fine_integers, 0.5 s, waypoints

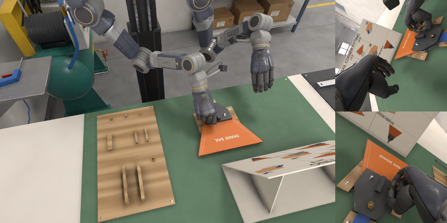R 447 172 10, -1 14 -99, 100 1 0, 0, tips 17 37 105, 19 60 106, 7 43 66, -9 40 59, -21 40 54. L 399 378 96, 33 18 -93, -83 52 -20, 30, tips 15 -24 125, 21 -69 126, 4 -69 125, -12 -70 122, -27 -72 109. Base. Camera 909 -79 699, -61 11 -78, 22 98 -3
44739,17173,1023,-21321,-21554,-1507,0,1734,3743,10536,1864,5966,10630,655,4307,6649,-941,3978,5934,-2110,3986,5389,39931,37762,9615,-13733,23861,-186,3011,1464,-2414,12482,2098,-6916,12585,409,-6936,12542,-1244,-6992,12167,-2714,-7229,10918,0,0,0

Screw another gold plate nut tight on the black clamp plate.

44718,17209,1199,-25238,-16558,-1167,0,1831,4325,10255,1897,5455,10432,656,4419,6357,-1003,4151,5642,-2110,4086,5189,40004,37676,9547,-13722,23861,-175,2980,1515,-2380,12446,2099,-6872,12561,408,-6956,12539,-1247,-6987,12170,-2778,-7121,10909,-11,7,-1
